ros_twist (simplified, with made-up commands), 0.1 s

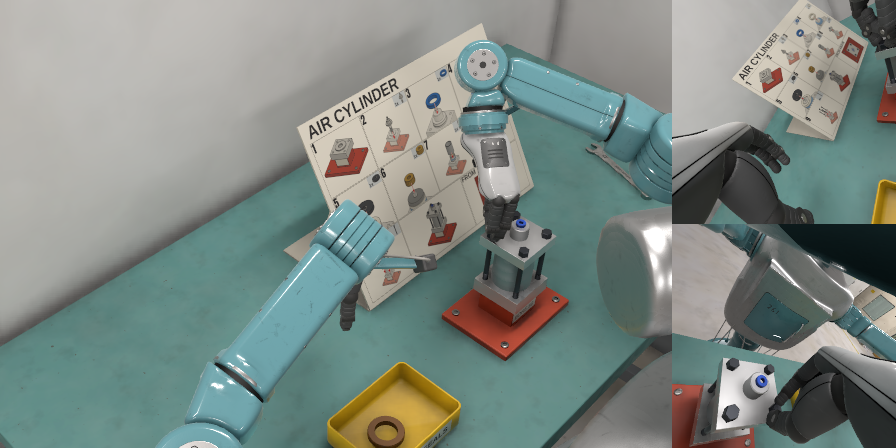R 533 -69 169, 0 0 -100, -90 43 0, 1, tips 15 36 124, 16 59 125, 7 44 71. L 525 189 172, 0 0 -100, -96 28 0, 57, tips 15 -10 124, 21 -83 126, 4 -83 125. Base. Camera -159 616 1005, 64 -40 -66, -52 -85 0

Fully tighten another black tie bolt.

right_twist: {linear: {x: 0.000, y: 0.000, z: 0.000}, angular: {x: 0.00, y: 0.00, z: 0.00}}
right_gripper: {position: 0.000}
right_thumb: {thumb_x: 0.000, thumb_y: 0.000, thumb_z: 0.000}
right_index: {index_x: 0.000, index_y: 0.000, index_z: 0.000}
right_middle: {middle_x: 0.000, middle_y: 0.000, middle_z: 0.000}
left_twist: {linear: {x: 0.000, y: 0.000, z: 0.000}, angular: {x: 0.00, y: 0.00, z: 0.00}}
left_gripper: {position: 0.058}
left_thumb: {thumb_x: 0.000, thumb_y: 0.000, thumb_z: 0.000}
left_index: {index_x: 0.000, index_y: 0.000, index_z: 0.000}
left_middle: {middle_x: 0.000, middle_y: 0.000, middle_z: 0.000}
cmd_vel: {linear: {x: 0.000, y: 0.000}, angular: {z: 0.00}}
